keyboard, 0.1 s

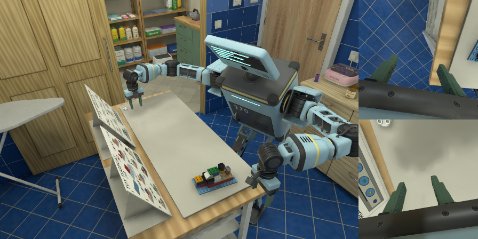R -319 831 1346, 1 100 0, 86 -1 51, 51. L 282 819 622, -1 100 0, -33 0 94, 80. Base. Camera 1764, -3 58 82, 100 5 0

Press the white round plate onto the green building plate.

R> a17 f4 w19 e3
